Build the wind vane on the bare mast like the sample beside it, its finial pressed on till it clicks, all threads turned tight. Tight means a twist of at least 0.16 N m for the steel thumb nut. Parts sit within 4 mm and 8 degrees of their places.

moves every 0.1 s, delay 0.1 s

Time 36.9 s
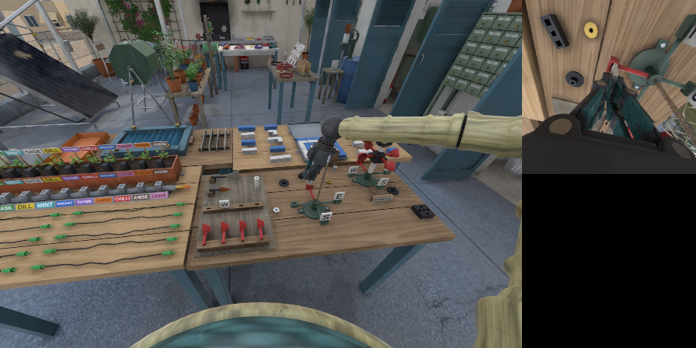C541 R556642405479598497513500401005e648549324

R499504500
R499505500
R499507500
R499509500e501507501
R500510500
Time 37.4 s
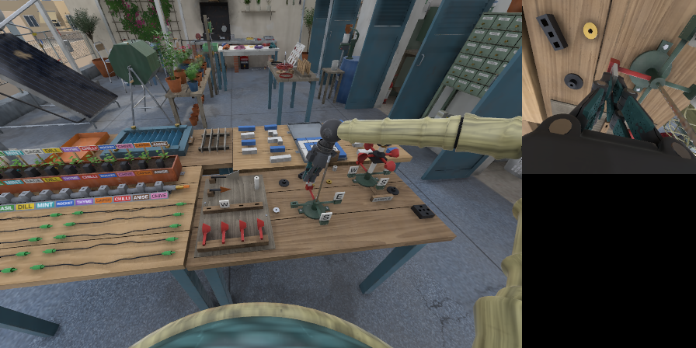C541 R556645406479598498513500401005e648551325

R500507500
hold
hold
R499501499500500500514
hold
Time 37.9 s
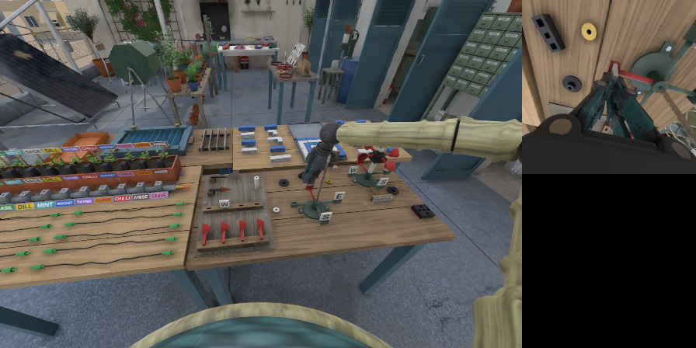C541 R556647406479598498513500401005e648551325

hold
R500500500
R494498499
R483495498
R469492496
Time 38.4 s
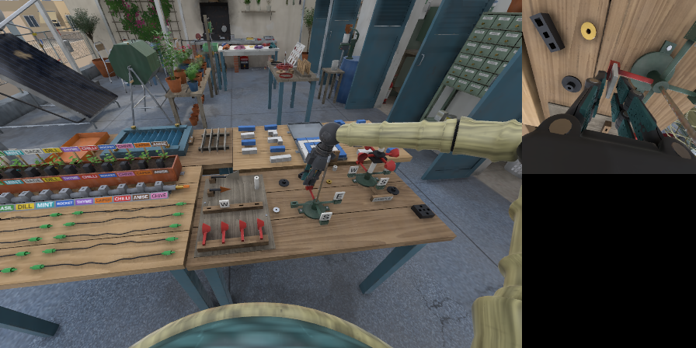C541 R555648405479598498513500401020e648551325

R455491493500500499500e477491518
R446492490500500498506e471491522
R444495487500500497500e465487524
R444498485501500496500e461485524
R443499484501500496500e458485523
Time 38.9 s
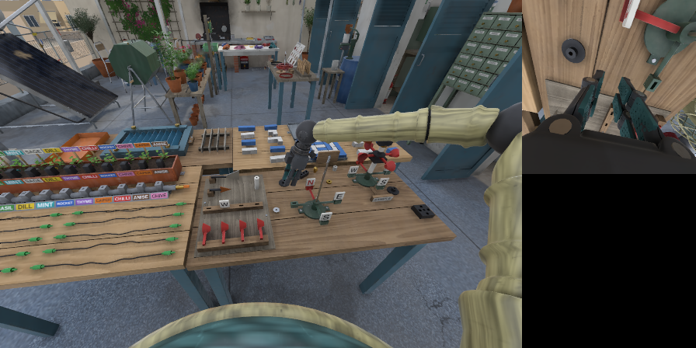C541 R528644400483599498513500401026e629544338

R443499484500500496500e454488523
R443499484500500496500e452489522
R443500484501500496500e449489521
R444500484501500496500e446490519
R443500483501500495500e444492517
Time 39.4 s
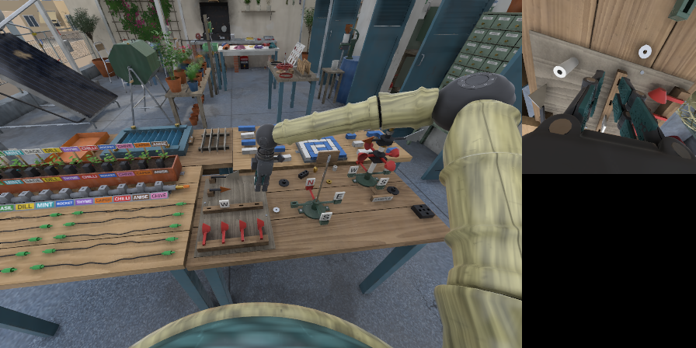C541 R496644391491600499513500401026e601537350

R443500483500500496500e443494515
R444501484500500497500e444495512
R448501485501500497500e447497509
R456501487501500497500e456499506
R468500490
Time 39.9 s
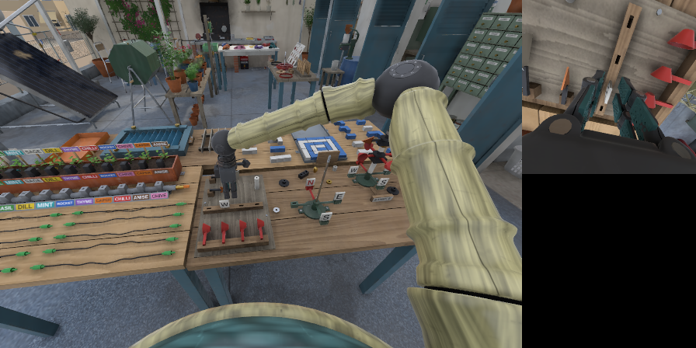C541 R466644382499600500513500401026e571535356

R482500495
R494499498
hold
R500500500
hold
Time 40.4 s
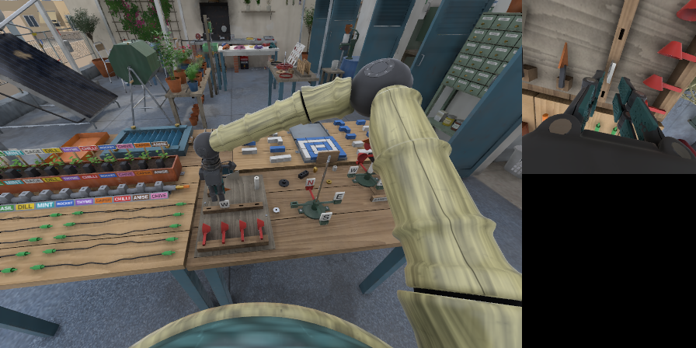C541 R459645380500600500513500401026e567535356

R500504500
R500512501
R499519501
R499524501e496515505
R501522501e497515505
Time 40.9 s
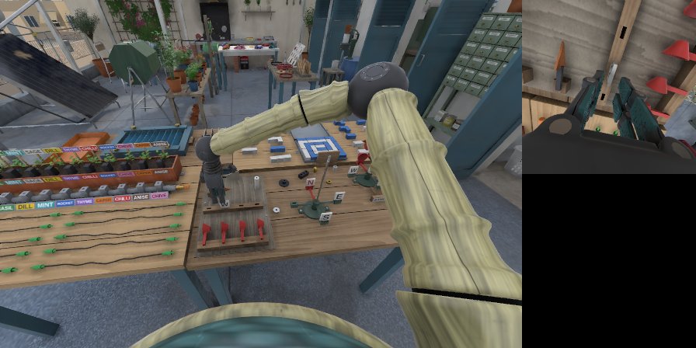C541 R459651380500600500513500401026e565539358

R501516500e497509503
R499508500e498504501
R499504499e499501500
hold
hold
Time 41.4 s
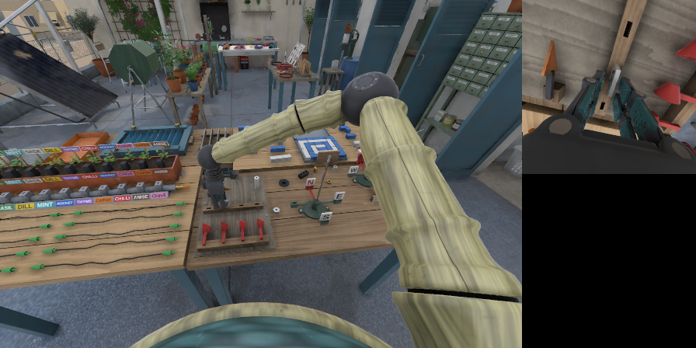C541 R459657380500600500513500401026e564541359

R500499500500500500474
hold
hold
hold
hold
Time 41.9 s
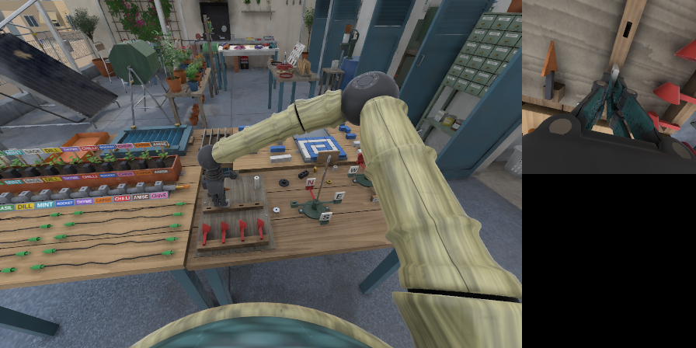C541 R459657380500600500513500401005e564541359

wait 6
R501500500
hold
hold
R500492500
R500483500e504491497
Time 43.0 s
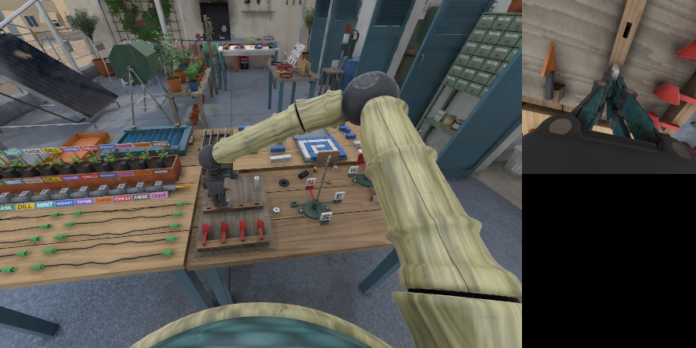C541 R460656380500600500513500401005e565540358

R504471500e510486495
R512463499e518480492
R531465497e534478489
R549471496e549480486
R559480497e557486484
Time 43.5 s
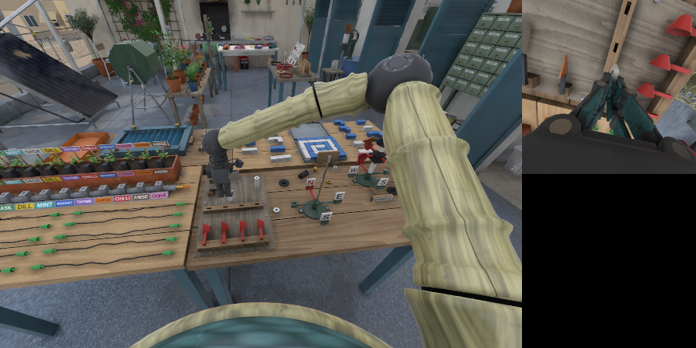C541 R472639380500600501513501401005e580530353

R563488497e558491482
R563495496e556495480
R563499496e555499479
R563503496e554502478
R563507496e552504476
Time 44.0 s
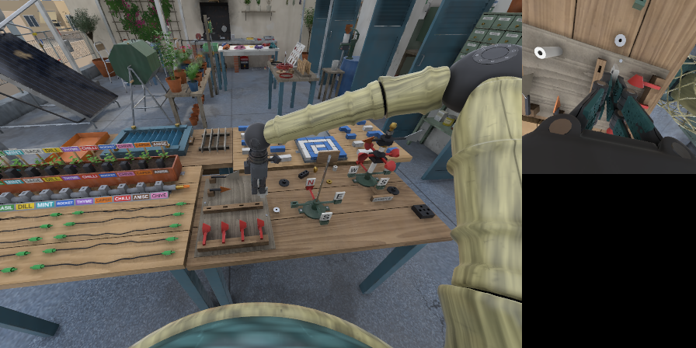C541 R503635378499600501513501401005e606527344

R562512496e550508475
R556514497e544510477
R543512498e532509482
R528509498e520506488
R513505499e509502494
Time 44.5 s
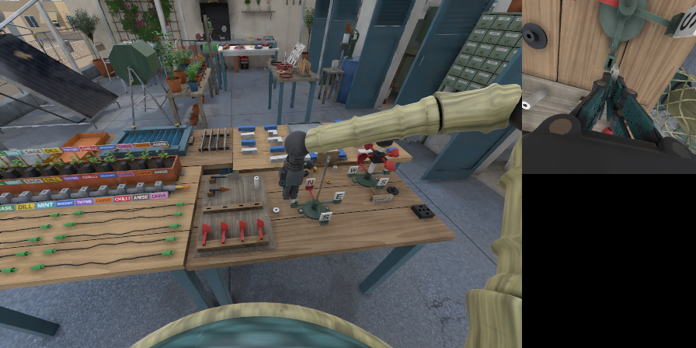C541 R533642376499600500513500401005e633532330

R503501499e501501499
hold
hold
R498500505
R497500509
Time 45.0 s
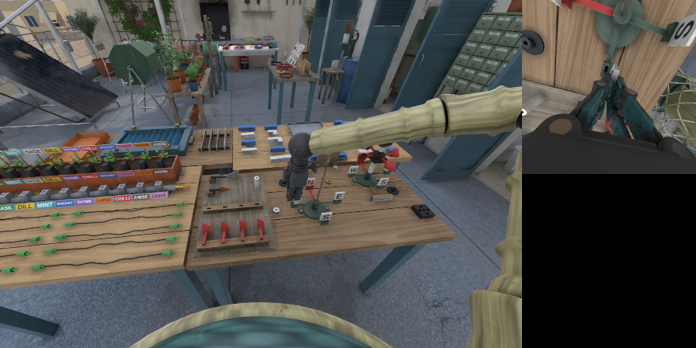C541 R534642377500600500513500401005e633532330

R497502507
R498504502
R500504500
R500504500
R500506500
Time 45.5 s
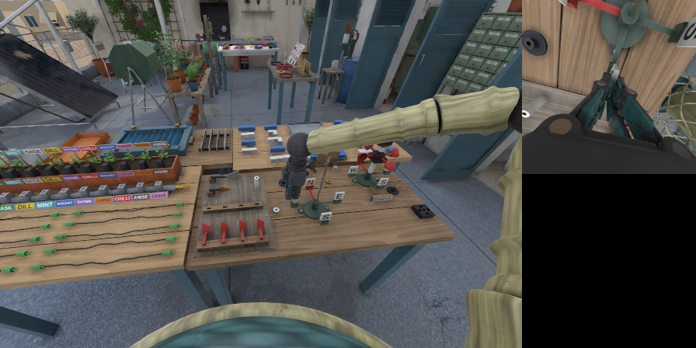C541 R534644379500600500513500401005e632533332

R500508500
R500509500
R500510500e500507503
R500507500
hold
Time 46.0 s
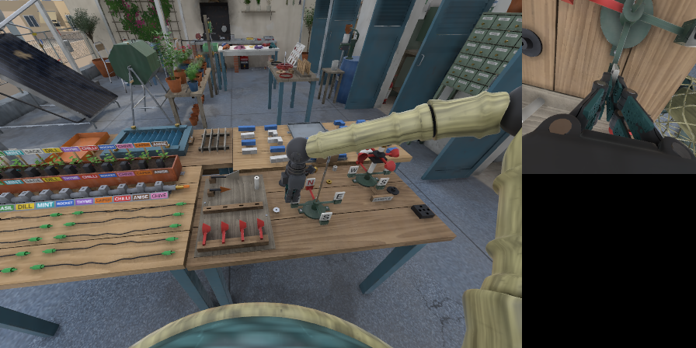C541 R534648379500600500513500401005e632535333

hold
R500501500500500500514
hold
hold
hold
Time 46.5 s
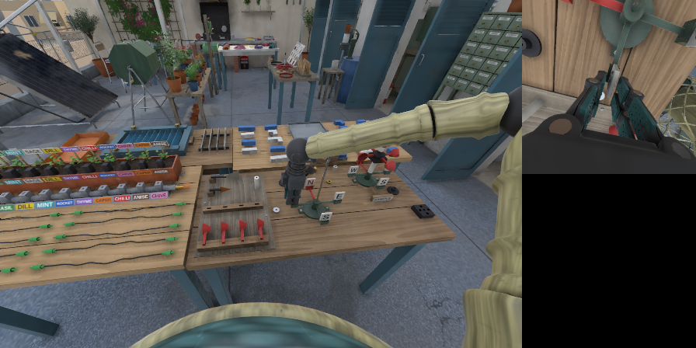C541 R534649379500600500513500401020e632536333

R494498499
R484496498
R471491500502497498500e477492513
R460485505507491496500e465486517
R459483515512484493524
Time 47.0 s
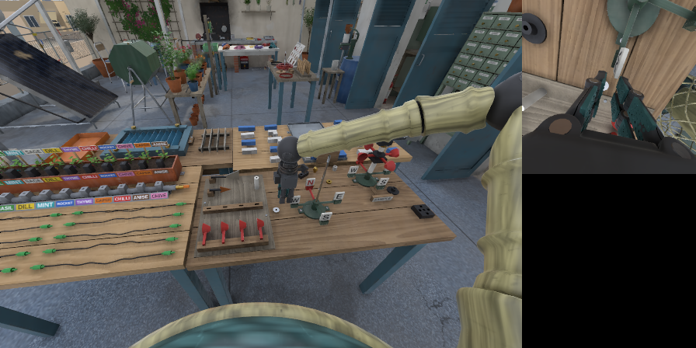C541 R522645380502600505519504402020e622532338

R467483526516477489500
R474487532519473486500e452477511
R478491534519473484500e452481510
R479495534518474481500e447483510
R480498535517474478500e442485510
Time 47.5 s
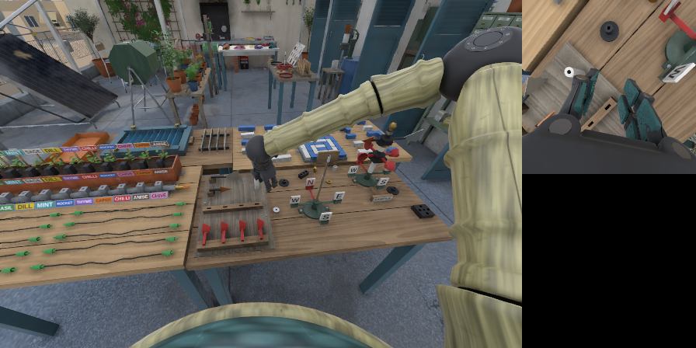C541 R507639397518589542566520428044e593520345

R480503535516476477500e440491510
R480508537515478476500e436498511
R483511533512483478500e443505510
R487510525509488484500
R493507514506493491500
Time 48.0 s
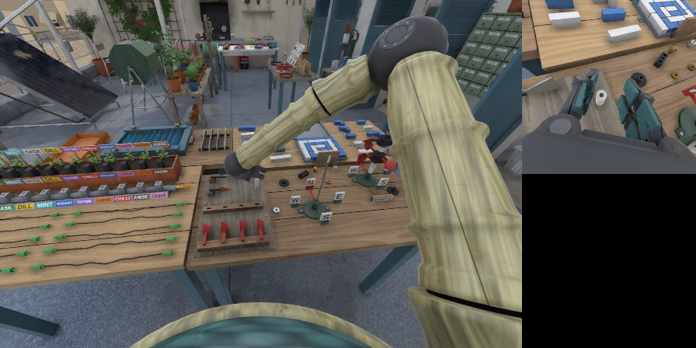C541 R498642413529568567591503458044e568518349

R499503505
hold
hold
R500500500
R500504500
